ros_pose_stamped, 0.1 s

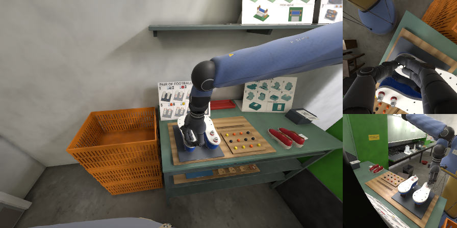R 517 65 149, 0 0 -100, 57 82 0, 2, tips 0 -16 176, 15 1 176, -15 16 178. Base. Camera 134 28 638, 72 29 -64, 37 -93 0
pose: {position: {x: 0.5174, y: 0.0653, z: 0.1486}, orientation: {x: -0.299, y: -0.954, z: 0.002, w: 0.001}}
gripper: {position: 0.0018}
thumb: {thumb_x: 0.0000, thumb_y: -0.0156, thumb_z: 0.1759}
index: {index_x: 0.0152, index_y: 0.0013, index_z: 0.1757}
middle: {middle_x: -0.0152, middle_y: 0.0161, middle_z: 0.1777}
base: {forward: 0.0000, left: 0.0000, turn_left: 0.000}

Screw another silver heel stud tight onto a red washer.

pose: {position: {x: 0.5202, y: 0.0660, z: 0.1521}, orientation: {x: -0.244, y: -0.970, z: 0.000, w: 0.000}}
gripper: {position: 0.0000}
thumb: {thumb_x: 0.0000, thumb_y: -0.0141, thumb_z: 0.1754}
index: {index_x: 0.0152, index_y: 0.0028, index_z: 0.1762}
middle: {middle_x: -0.0152, middle_y: 0.0146, middle_z: 0.1772}
